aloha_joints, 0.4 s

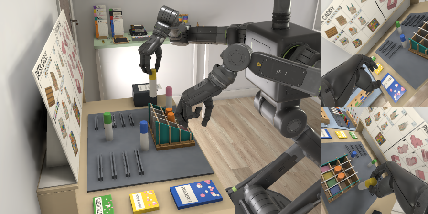R joints 88 36 -60 107 70 -87 35, 500 -91 251, -1 -1 -100, 87 50 -1, 20, tips 14 27 124, 24 63 126, 6 62 125, -10 43 56, -22 41 51. L joints 126 79 -105 115 88 -68 23, 451 339 240, 0 0 -100, -97 26 0, 36, tips 15 -21 125, 24 -72 125, 7 -72 126, -10 -40 66, -22 -39 59. Torso joints 254. Base. Camera 693 1106 676, -17 -88 -44, -98 19 -2
[2.198, 1.373, -1.837, 2.008, 1.538, -1.179, 0.409, 0.38, 0.015, -0.021, 0.125, 0.024, -0.072, 0.125, 0.007, -0.072, 0.126, -0.010, -0.040, 0.066, -0.022, -0.039, 0.059, 1.534, 0.632, -1.043, 1.864, 1.226, -1.525, 0.608, 0.21, 0.014, 0.027, 0.124, 0.024, 0.063, 0.126, 0.006, 0.062, 0.125, -0.010, 0.043, 0.056, -0.022, 0.041, 0.051, 0.254, 0.000, 0.000, 0.000]

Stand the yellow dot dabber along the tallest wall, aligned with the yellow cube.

[2.198, 1.373, -1.837, 2.009, 1.538, -1.179, 0.410, 0.38, 0.015, -0.020, 0.125, 0.024, -0.071, 0.125, 0.007, -0.072, 0.126, -0.010, -0.040, 0.066, -0.022, -0.039, 0.059, 1.586, 0.391, -1.127, 1.783, 1.134, -1.545, 0.766, 0.05, 0.017, 0.050, 0.117, 0.022, 0.049, 0.121, 0.006, 0.053, 0.121, -0.010, 0.042, 0.056, -0.021, 0.041, 0.052, 0.254, 0.000, 0.000, 0.000]
